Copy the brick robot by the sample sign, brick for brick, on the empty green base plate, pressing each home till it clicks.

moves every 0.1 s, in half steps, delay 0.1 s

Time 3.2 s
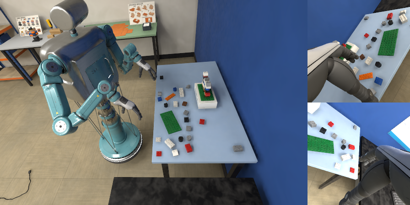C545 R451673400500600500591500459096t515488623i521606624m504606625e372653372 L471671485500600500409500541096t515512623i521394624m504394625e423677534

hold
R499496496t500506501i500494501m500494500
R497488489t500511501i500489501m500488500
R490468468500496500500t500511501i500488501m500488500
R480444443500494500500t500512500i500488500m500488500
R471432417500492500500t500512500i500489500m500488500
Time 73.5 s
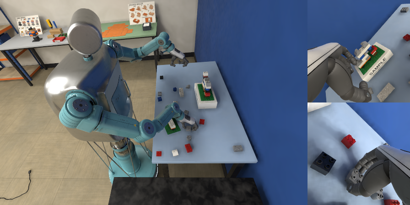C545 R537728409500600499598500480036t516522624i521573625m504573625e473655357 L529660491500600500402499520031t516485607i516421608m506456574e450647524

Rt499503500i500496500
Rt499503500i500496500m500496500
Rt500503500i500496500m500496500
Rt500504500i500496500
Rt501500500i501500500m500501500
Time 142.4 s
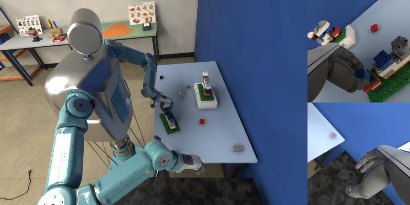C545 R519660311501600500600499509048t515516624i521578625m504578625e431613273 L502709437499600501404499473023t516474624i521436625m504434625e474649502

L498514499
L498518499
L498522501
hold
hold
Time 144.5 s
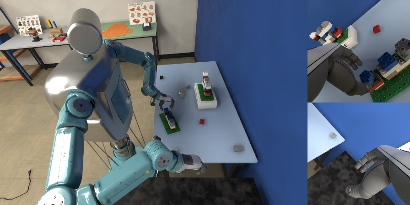C545 R519660311501600500600499509048t515516624i521578625m504578625e431614273 L503702440499600501404499471047t515484624i522422625m504422625e475646505

L534424613500478500500
L539444647502472501500
L541468662500468500500e432422598
L536486663500464500500e428426582
L532496658500464500500e431436564
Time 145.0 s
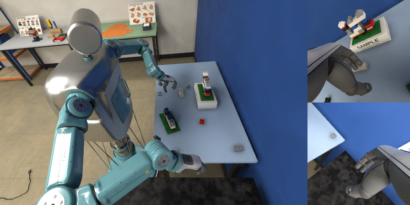C545 R519660311501600500600499509048t515516624i521578625m504578625e431613273 L513689477499600500415499447048t515485624i522422625m504422625e461628529

L523500651500464500500e437446547
L518500646501464498500
L511498636501464498500
L502500629502466501500
L494500621502466501500
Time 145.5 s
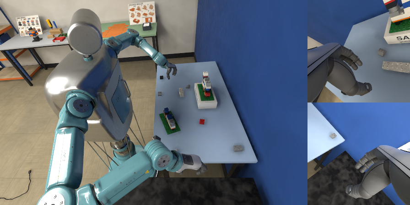C545 R519660311501600500600499509048t515516624i521578625m504578625e431614273 L517689514499600500436499423048t515485624i522422625m504422625e447616538

L487502615501464498500
L481508607501464498500
L475518601500464500500
L469542591500464500500
L463566583502466499500
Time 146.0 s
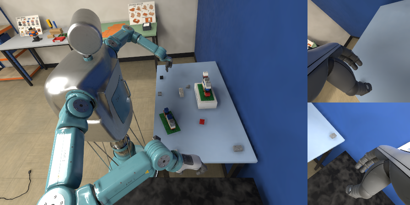C545 R519660311501600500600499509048t515516624i521578625m504578625e431614273 L511694542499600499464499407048t515485624i522422625m504422625e441612540

L454586577502466499500
L450592569501466498500
L447588558500468500500
L452576545502474501500
L465552528502482501500
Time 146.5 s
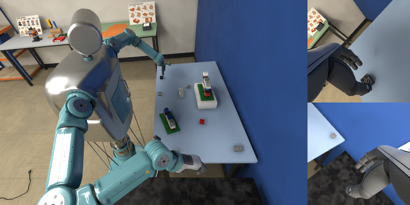C545 R519660311501600500600499509048t515516624i521578625m504578625e431614273 L499716559500600499492499400048t515485624i522422625m504422625e443619539

L482528514
L493510504500496500500
hold
hold
hold
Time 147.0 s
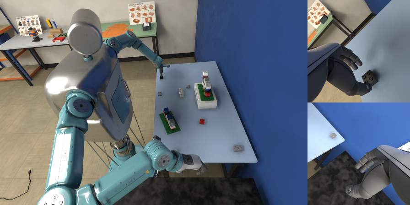C545 R519660311501600500600499509048t515516624i521578625m504578625e431614273 L496720560500600500497500400048t515485624i522422625m504422625e443621538

L503510497
L503520497501500498500e510510494
L501528498e517514492
L500530500t500498500i500502500m500502500
L501526498t500495500m500501500
L498520499t500497500
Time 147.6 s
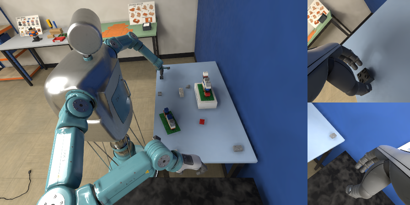C545 R519660311500600500600500509048t515516624i521578625m504578625e431613273 L497726560500600500497500400046t515484624i522422625m504423625e446624537

Lt500495500i500504500m500504500
Li500504500
Lt500496500i500504500
Lt500497500i500504500m500504500
Lt500497500i500504500m500504500
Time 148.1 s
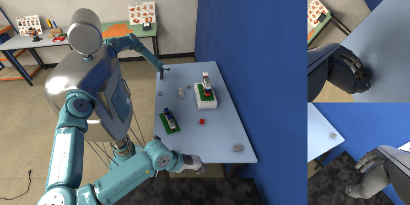C545 R519660311500600500600500509048t515516624i521578625m504578625e431613273 L497727560500600500497500400036t516478624i521427625m504427625e447625536

Lt499497500i500504500
Lt499497500i500504500m500504500
Lt500496500i500504500m500504500
Lt500501500i500499500m500501500
Lt501492498i499504499m500501499
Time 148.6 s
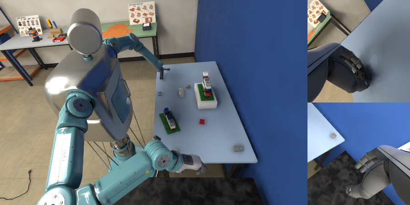C545 R519660311501600500600499509048t515516624i521578625m504578625e431613273 L497727560500600500497500400029t515476625i522432625m504432625e447625536

Lt501483495i499509497m500503498
Lt502476493i499514496m500506498
L501494498m500507498
L504482495t502479494i500514496
L509458482500506500500m500508498
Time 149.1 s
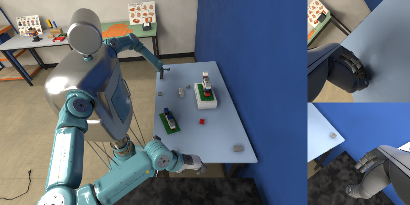C545 R519660311500600500600500509048t515516624i521578625m504578625e431613273 L497726560500600500497500400026t515473624i521432625m504431625e446624537

L514434464500512500500
L524416436500520500500
L531410415500524500500
L534406399499528502500
L533408393499530502500
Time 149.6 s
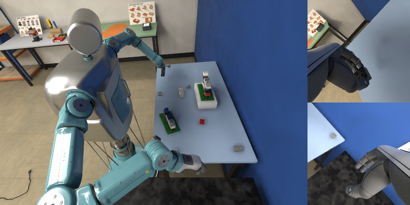C545 R519660311501600500600499509048t515516624i521578625m504578625e431613273 L502707545501600500482500402026t515473624i521432625m504432625e442615540

L531414388500532500500
L529426386500532500500
L526450383499530502500
L522474380499530502500
L519492379499532502500e556534476
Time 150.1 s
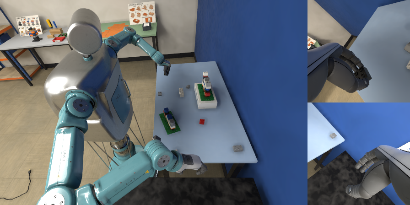C545 R519660311500600500600500509048t515516624i521578625m504578625e431613273 L510688512500600501453501412026t515473624i521432625m504432625e448617538

L517498378498532499500e561540467
L513500375498530499500e565546458
L510502372500530500500e568550450
L509500370500530500500e570548442
L505500367500530500500e570546432
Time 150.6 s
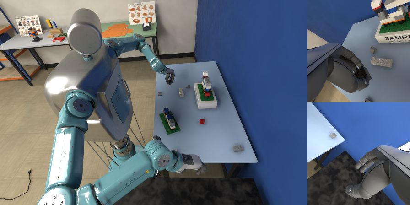C545 R519660311501600500600500509048t515516624i521578625m504578625e431614273 L513688482500600501432501427026t515473624i521432625m504432625e465629526

L501502366498530501500e569544423
L498502363498532501500e565542414
L494502362500532500500e563538405
L493502359500530500500e558534395
L489516356500530500500e547534388
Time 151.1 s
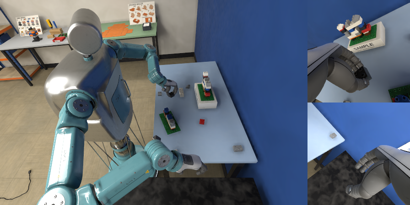C545 R519660311500600500600500509048t515516624i521578625m504578625e431614273 L512688446500600500414500448026t515473624i521432625m504432625e482639503

L488534356498530499500e535534385
L486554368498528499500e519534393
L487562387498524499500e504532408
L489550425498516499500e498522439
L494532461498508499500
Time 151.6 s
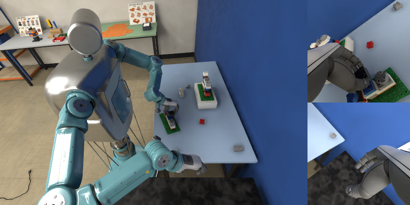C545 R519660311500600500600500509048t515516624i521578625m504578625e431614273 L509700413500600501405500470026t515473624i522432625m504432625e487647477

L497514487
hold
hold
hold
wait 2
L501500502
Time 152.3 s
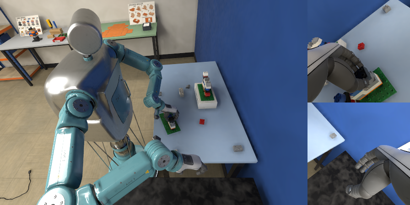C545 R519660311500600500600500509048t515516624i521578625m504578625e431614273 L508702410500600500404500472026t515473624i522432625m504432625e486648476

hold
hold
hold
L502502501502500499500
L502504501
L504506501
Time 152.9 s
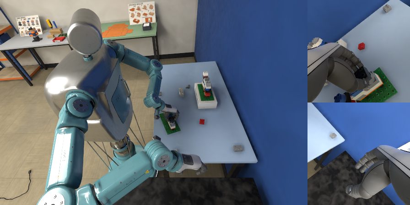C545 R519660311500600500600500509048t515516624i521578625m504578625e431614273 L509703410501600501404501472026t515473624i522432625m504432625e486648476

L503506503
L503506505
L503508505
L501512502
L500514500
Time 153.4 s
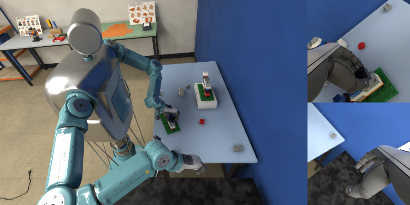C545 R519660311501600500600499509048t515516624i521578625m504578625e431614273 L510704411501600501404501472026t515473624i521432625m504432625e486649476

L500518500
L500520500502500501500
L498516499
hold
hold
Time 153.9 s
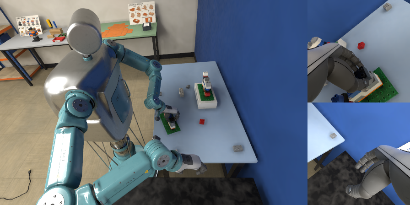C545 R519660311501600500600499509048t515516624i521578625m504578625e431614273 L510705411502600501404502472026t515473624i521433625m504432624e486649476

L499508502t501489498i499507499m501504499
L499502502t501500500i500501500m500501500
L500502500t500501500i500499500m500499500
Lt500501500i500498500m500498500
L498502499t500501500i500498500m500497500
Lt500502500i500497500m500497500
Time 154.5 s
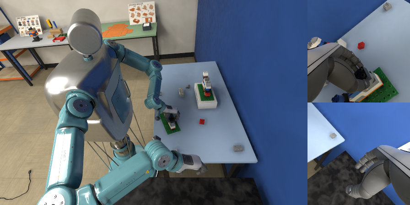C545 R519660311500600500600500509048t515516624i521578625m504578625e431614273 L510705411501600501404501472030t515476624i521431625m504430625e486649476

Lt500503500i500497500m500497500
Lt500503500i500498500
hold
L500498500t500503500i500498500m500498500
L500492500t500506500i500494500m500495500
L501482502
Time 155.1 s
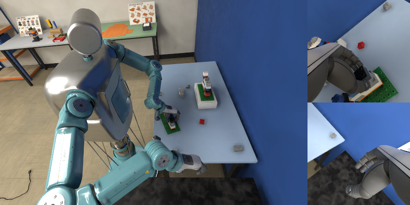C545 R519660311501600500600499509048t515516624i521578625m504578625e431614273 L509705411501600501404501472038t515480624i521427625m504426625e486649476

L502460507
L505438518e517470521
L516434548500504500500e516460554
L524444579500508500500e505456588
L531466606499510502500e485456614
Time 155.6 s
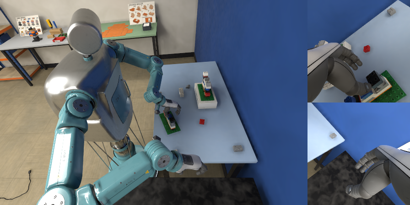C545 R519660311500600500600500509048t515516624i521578625m504578625e431614273 L512693418501600501403502474047t515484624i521422625m504422625e488641487

L536486620499512502500e468454626
L538496626499512502500e451452626
L536500628500512500500e439450618
L538506628500512500500e430450605
L538518628500512500500e428456588
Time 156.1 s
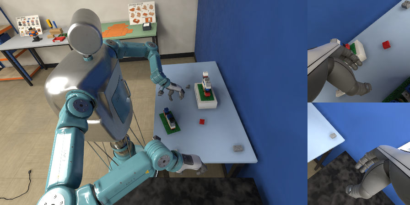C545 R519660311501600500600499509048t515516624i521578625m504578625e431613273 L521689449501600501401501484047t515484624i521422625m504422625e475629518

L538542626500512500500e429468570
L538568626500512500500e439482550
L536584628500512500500e452492532
L536592626500512500500e468502518
L533588615500512500500e484510506
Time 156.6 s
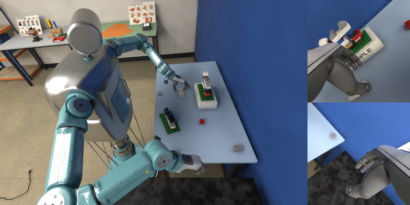C545 R519660311501600500600499509048t515516624i521578625m504578625e431613273 L531704483500600501400500495047t515484624i521422625m504422625e461624530

L528580597500510500500e499516496
L518554563
L510530532500502500500
L503512511
hold
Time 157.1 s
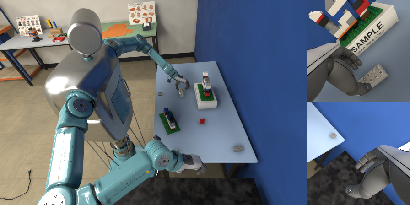C545 R519660311501600500600499509048t515516624i521578625m504578625e431614273 L536719501500600501400500502047t515484624i521422625m504422625e462627529

hold
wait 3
L501500498
hold
L501500498
hold
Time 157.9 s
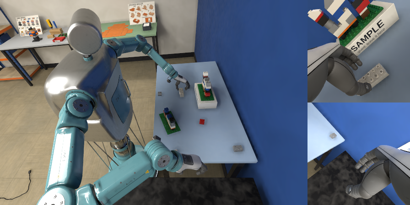C545 R519660311501600500600499509048t515516624i521578625m504578625e431614273 L536719501500600501400500501047t515484624i521422625m504422625e462627529

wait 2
L496510501498500499500
L493522502
L495530503498500499500
L498532501t500498500i500502500m500502500
L500528500t501495500m500501500
